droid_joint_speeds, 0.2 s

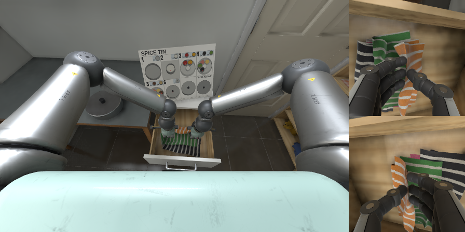R joints 88 27 -126 118 -56 -33 -2, 428 -128 696, 26 0 -97, -97 3 -26, 0, tips 0 -8 144, 23 9 147, 0 9 146, -23 9 147. L joints 89 9 -125 108 -59 -25 5, 435 34 695, 24 1 -97, 97 -4 24, 0, tips 0 9 144, 23 -9 146, 0 -8 145, -23 -10 146. Torso joints 664. Base. Head 0 58. Camera 124 0 1376, 53 0 -85, 0 -100 0

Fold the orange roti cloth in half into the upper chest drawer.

[-0.08, 0.00, -0.01, -0.03, 0.02, 0.07, -0.02, 1.00, 0.000, 0.000, 0.000, 0.000, 0.000, 0.000, 0.000, 0.000, 0.000, 0.000, 0.000, 0.000, -0.09, -0.01, -0.01, -0.02, 0.02, 0.04, -0.01, 1.00, 0.000, 0.000, 0.000, 0.000, 0.000, 0.000, 0.000, 0.000, 0.000, 0.000, 0.000, 0.000, 0.000, 0.000, 0.000, 0.00, 0.00, 0.00]
